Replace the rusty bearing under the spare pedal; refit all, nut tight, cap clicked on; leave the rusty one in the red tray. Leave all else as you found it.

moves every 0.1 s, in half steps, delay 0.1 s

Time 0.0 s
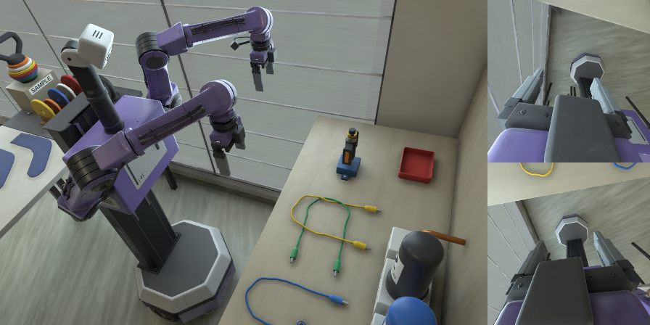C546 R467677419500600500461500408094e391638386 L493677511500600500461500408094e411626495

hold
R500494500 L500494500
R500482500e500482500 L500482500e500482500
R500464500e500464500 L500464500e500464500
R500446500e500448500 L500446500e500448500
R497434500e499442504 L497434500e500442503
R499434502e499442504 L497434500e499442504
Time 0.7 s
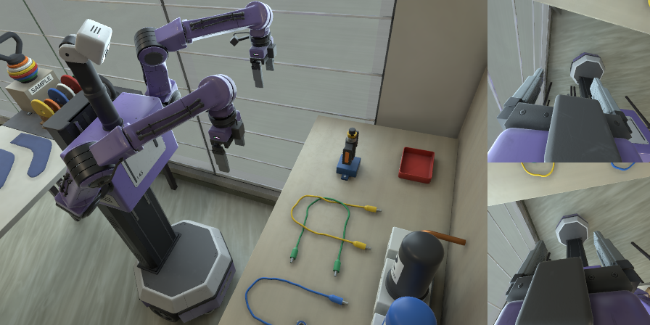C546 R467671419500600500461500408094e391631387 L493671511500600500461500408094e411619495

R500438500e500444503 L500438500e500444503
R500446500e500446500 L500446500e500446500
R500448500e500446500 L500448500e500446500
R500452500e500446497 L500450500e500446497
R500460500e501450493 L500460500e501448496
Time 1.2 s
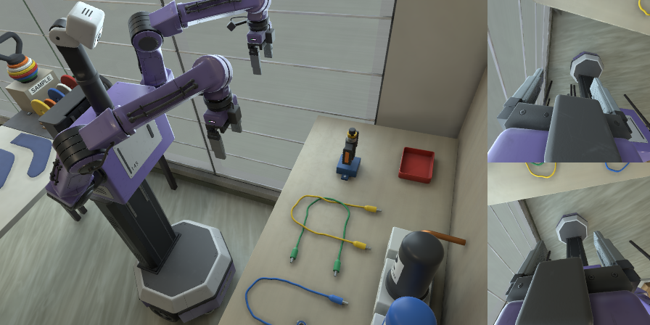C546 R467659419500600500461500408094e391619387 L493659511500600500461500408094e411608495

R500476500 L500476500
hold
hold
hold
hold
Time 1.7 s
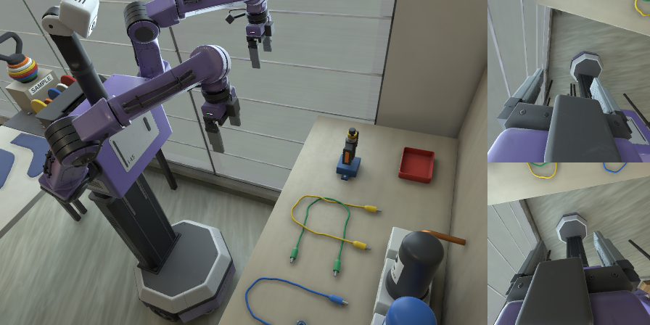C546 R467655419500600500461500408094e391615386 L493655511500600500461500408094e411604495

hold
hold
hold
R504500495500504497500
R508500491497508495500
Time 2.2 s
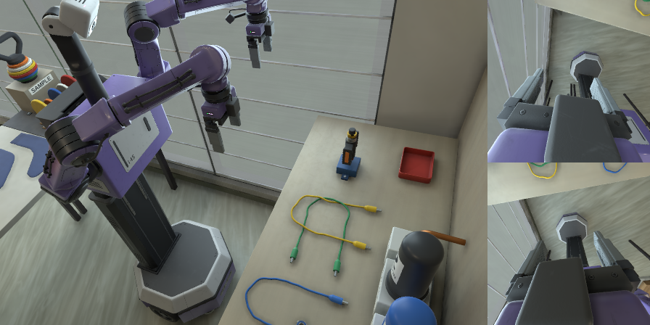C546 R467655419500600500460500408094e391615386 L493655511500600500461500408094e411604495

R513500485495512490500
R515500479493518486500
R522500474492522482500
R526500470491526479500
R530498468492530475500e493502481
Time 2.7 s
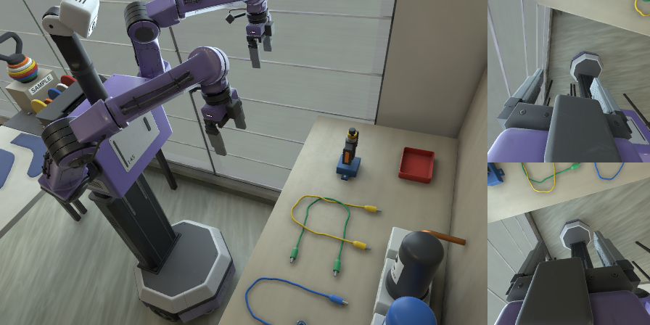C546 R470655415509599495449500414094e390615385 L493655511500600500461500408094e411604495

R536494465492534469500e492504475
R541490461493536465500e489506472
R545486460497538461500
R548482459499540455500
R551476462503542450500
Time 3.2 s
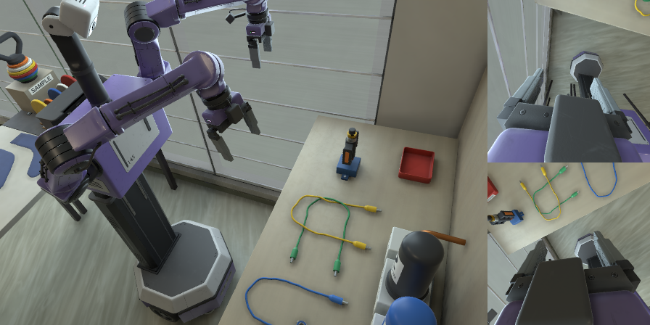C546 R479653407531594486430512430094e387616379 L493655511500600500461500408094e411604495

R553468466507544446500
R552458470513542442500
R552450476519540438500e480510462
R551442480527536434500e478512458
R547436488533532431500
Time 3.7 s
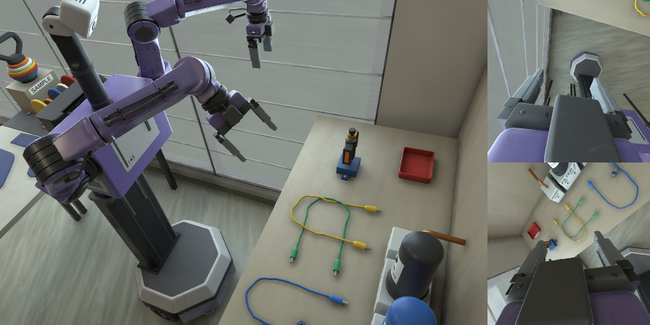C546 R490645401561576480425548455094e383617373 L493655511500600500461500408094e411604495

R546426495538526427500
R544416501539516423500
R546402508535502416500
R547396516523484412500
R539400531506466413500e487532457
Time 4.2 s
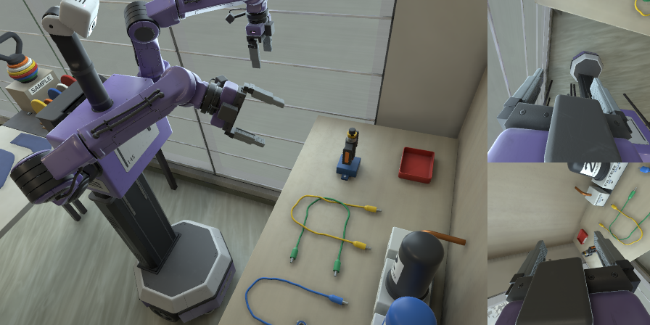C546 R500627401592537488461590478094e379621364 L493655511500600500461500408094e411604495

R524418549489452420500e490536457
R502446565479444432500e490540457
R480478575473436445500e491548453
R461514577470434458500e488554450
R445550571468434473500e482560448
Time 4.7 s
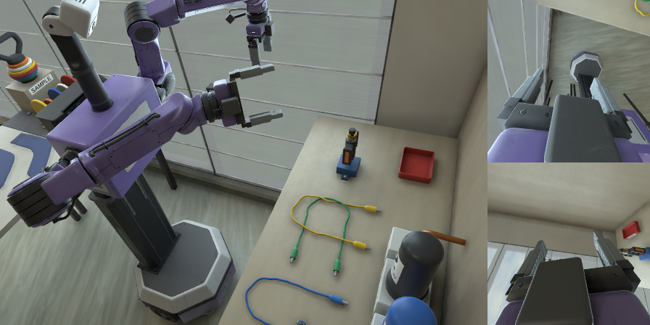C546 R500616413597491524517592464094e377629355 L493655511500600500461500408094e411604495

R434586562464436487500e479564448
R427616551459440499500e473564451
R423642537454446508500e471562454
R422662520449454517500e468560460
R426676500445464524500e466558463
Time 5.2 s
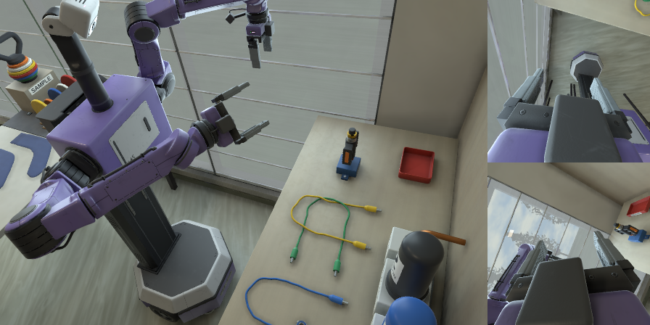C546 R486638424578502562537579451094e371641345 L493655511500600500461500408094e411604495

R431686476441476529500e465556467
R440686454439488532500e465554470
R445680435437498530500e464550474
R452668417438506529500e463544479
R457652403440514527500e465542483
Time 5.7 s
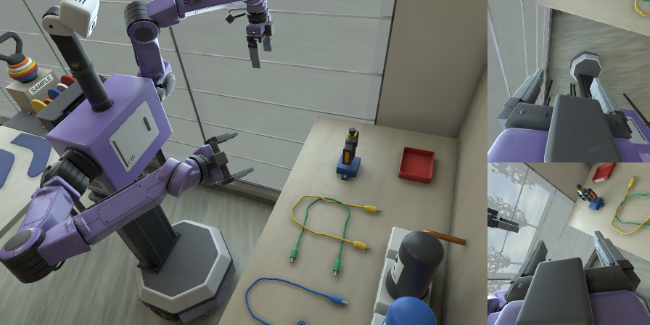C546 R473675415567543560528559425094e363652339 L493655511500600500461500408094e411604495

R463634392442520524500e465536486
R467614388446526520500e465532489
R473596387449530514500e467528490
R477576388453530509500e468526491
R479560395458530506500e470524492
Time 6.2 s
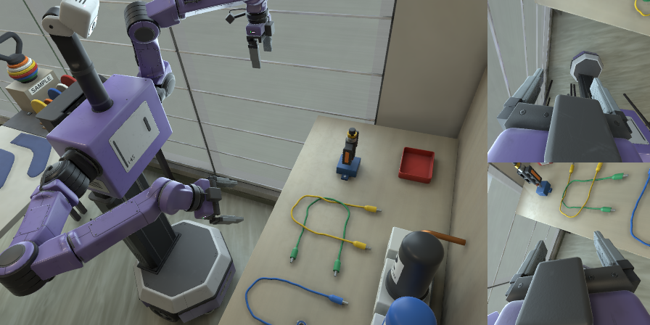C546 R466699393568569526507529405094e356659337 L493654511500600500461500408094e411604495

R481544402462530504500e475520495
R483532412466528500500e477518496
R484522423470524498500e477516496
R486514436476520498500
R489508448481518497500
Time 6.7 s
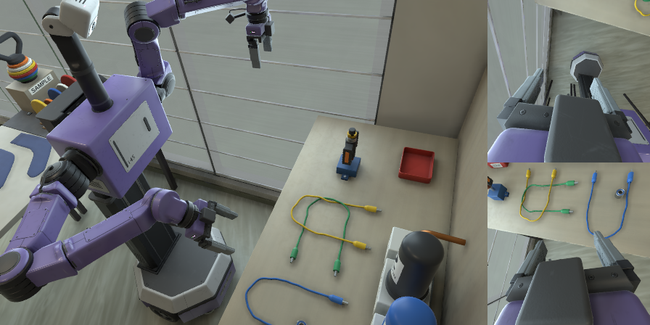C546 R462706375569572497489506401094e351663336 L493655511500600500461500408094e411604495

R491504464486514498500
R495502478
hold
hold
hold
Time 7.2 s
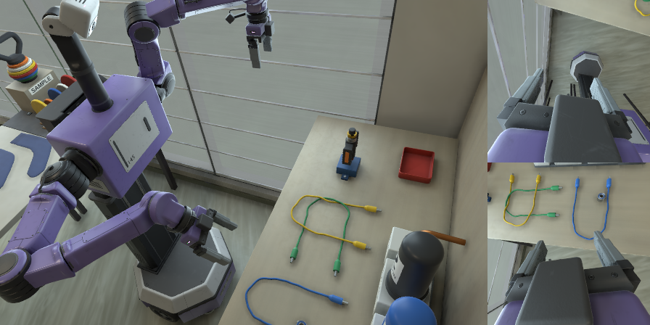C546 R461706370569571488483500401094e350664336 L493655511500600500461500408094e411604495

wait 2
L502506494502502501500
L504516483506504505500e510502498
L509532465511508512500e520506496
L512546449515514516500e529508496
L514562431521518518500e539514494
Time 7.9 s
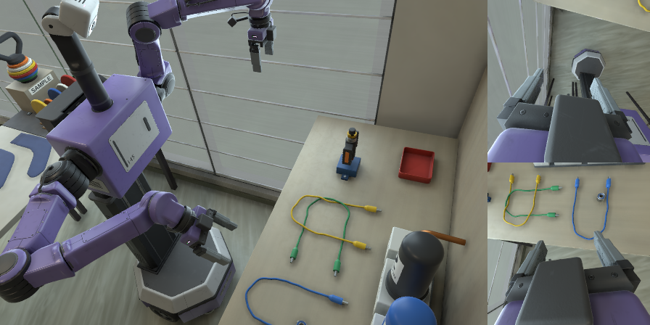C546 R461706370569571488483500401094e350663336 L494659507495600505457502410094e414605494

L515572415523524519500e545518494
L511582398526528519500e552522492
R498500499 L506588382525532516500e555526491
L501590367522534514500e559530490
L494588353516536509500e562534492
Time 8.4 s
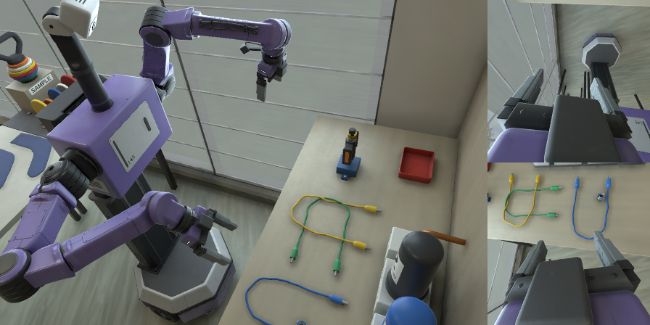C546 R461706370569571488483500401094e350664336 L496675486485596525439511421094e424609493

R500500500 L486580344510538503500e562536492
L477570336503536500500e561538494
L471556333495532496500e558540494
L466540334487528494500e555542497
L466524340478522492500e552542500
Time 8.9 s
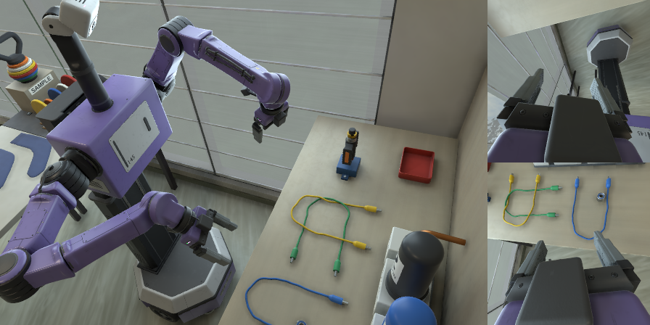C546 R461706370569571488483500401094e350663336 L492689453492595531422513439094e436617491

L466506349474516491500e547540503
L470490366470510492500e541536504
L475480384470504492500e537534506
L482472401468500494500e532530506
L488470419471496497500e528528508
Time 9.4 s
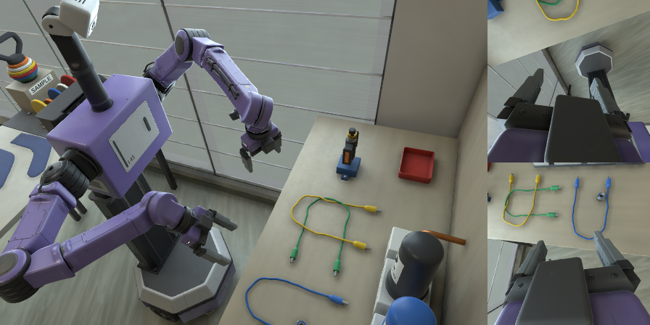C546 R461706370569571488483500401094e350663336 L486688425499599513418507443094e445625491

L492472438476494498500e523522507
L497476458480494499500e516514506
L499484473e510510506
hold
hold
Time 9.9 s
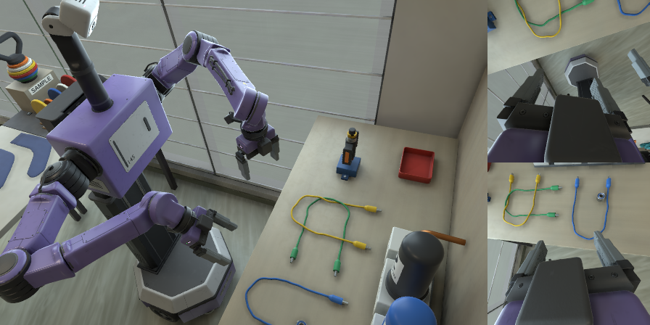C546 R461706370569571488483500401094e350663336 L485684416500600501420500440094e448629491

hold
hold
B502500502
B511500510
B524500522
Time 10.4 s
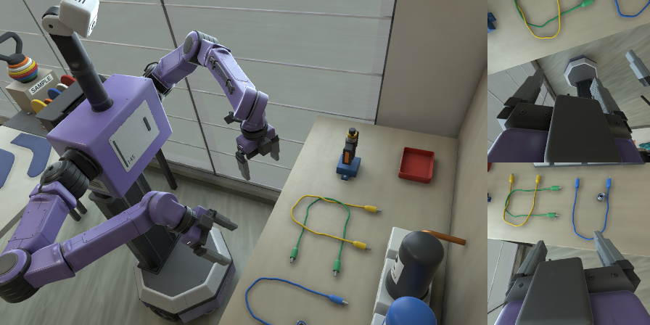C546 R463706370570571489484500401094e353663335 L486683417500600500421500439094e450629492

R508504499 B536501534
B547502544
R511504502 L511506502 B555503551
L505502504 B561503554
B563503556
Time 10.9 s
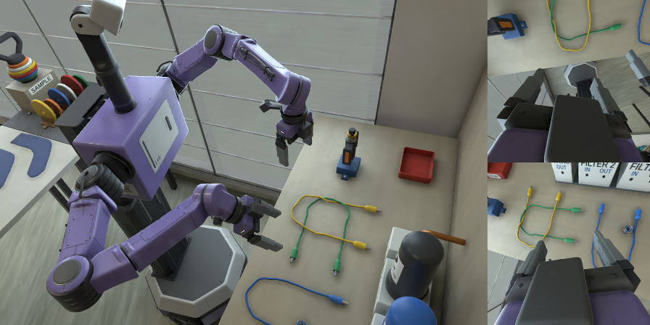C546 R504706381570571501501500400094e400663328 L519684431500600501432500427094e470629499

B563503556
R500500503 B560503555
B554503549
L497498503498500499500 B545502541
B534501530
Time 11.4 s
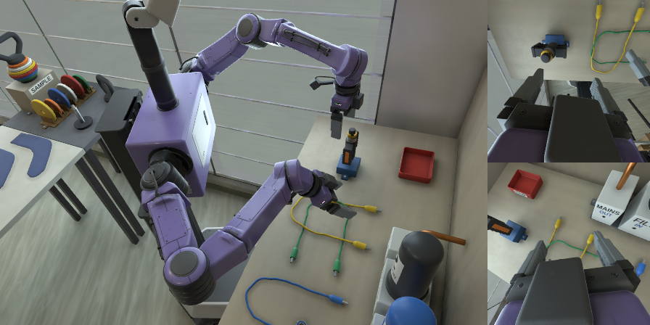C546 R549707403569571514520500402094e456663330 L554684454499600500447500415094e491629511

R491494498 L491494498 B521501518
B509501508
R491496495 L491494495
L493496496
hold
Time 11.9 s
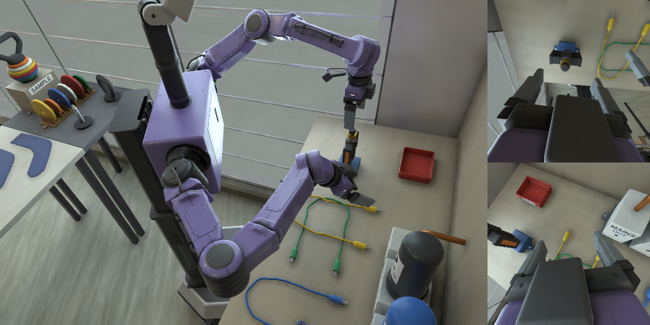C546 R555706406569571516523500403094e466663331 L558683458500600500450500413094e495628514

hold
hold
hold
hold
L499516504500500500460 B500500500
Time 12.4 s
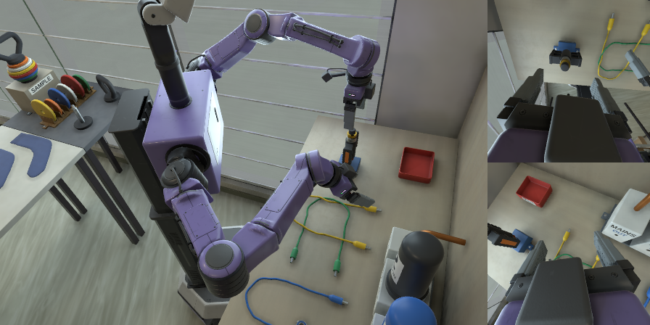C546 R555706407568571517523500403094e466663331 L558684458500600500450500413094e495628514

L502536510500500500460
L504558517500500500471
L504570520500500500486
L503568515
L501558508
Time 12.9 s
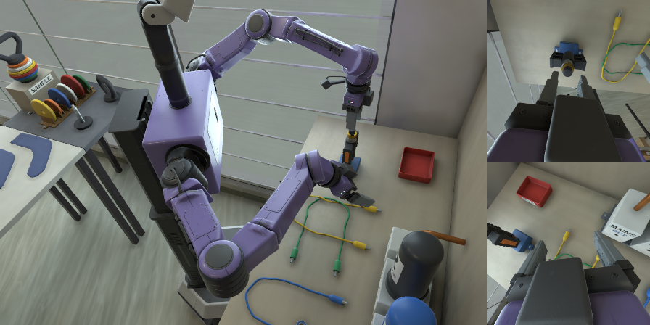C546 R555706407568571517523500403094e466663331 L559694461500600500450500413040e497630517

L500546503
L500536500
L500522500
hold
hold
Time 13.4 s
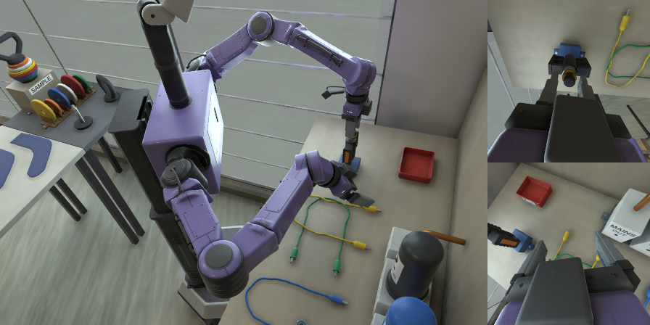C546 R555706407568571517523500403094e466663331 L559701462500600500450500413040e498632517

L500500500500500500470
L500500500
hold
hold
hold
hold
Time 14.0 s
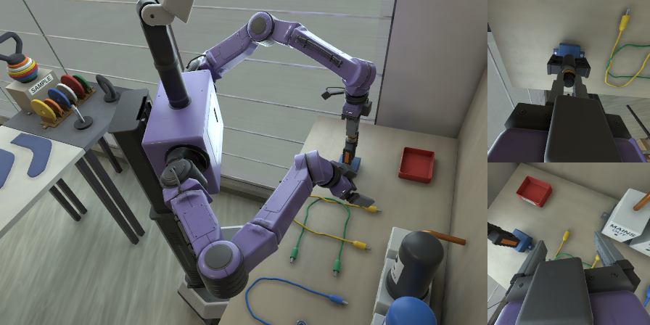C546 R555706406569571517523500403094e466663331 L559701461500600499450499413021e498632517

L502490504
L502478504
L502468504e497494500
L497456503501502498500e493490502
L480446504501512498500e487480515
L456456502501526498500
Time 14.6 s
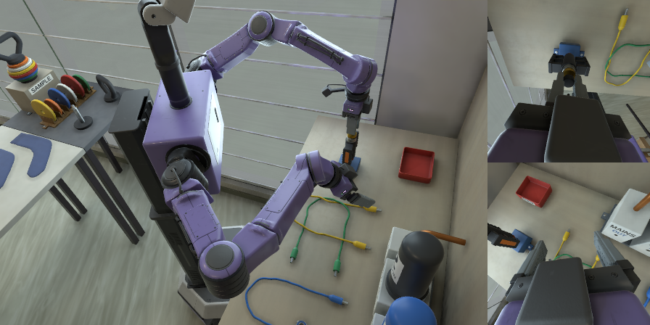C546 R555706407568571517523500403094e466663331 L559697462500600500449500414021e497631518

L425470504500536500500
L398488505500544500500
L389516507500546500500
L393540508502548501500e482488558
L418562506500548503500
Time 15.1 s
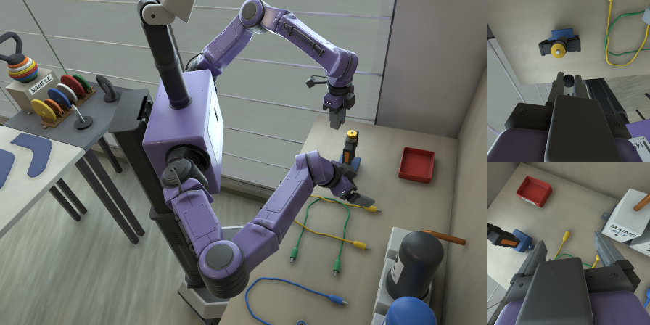C546 R555706407568571517523500403094e466663331 L542694463501600500428501430021e491623529

L445574503500548503500
L466586503500546503500
L477596502500548500500
L484608500500548500500e536556510
L490618499500548500500
